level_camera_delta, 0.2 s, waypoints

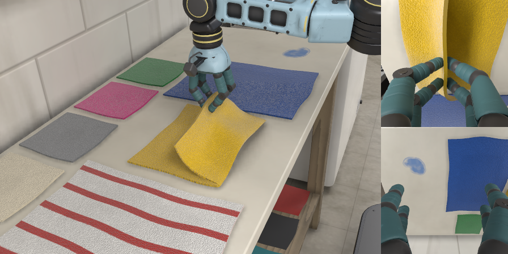R 253 256 1216, 0 100 0, -44 0 -90, 112, tips 19 -66 131, 19 66 131, -19 66 131, -19 -66 131. L 21 436 829, 3 100 2, -87 1 49, 0, tips 19 5 132, 19 -8 129, -19 -8 131, -19 7 132. Camera 536, -3 51 86, 100 6 0

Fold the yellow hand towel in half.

R500500500500500500500 L440520530502502512500t500466474i500542463m500543461r500455457
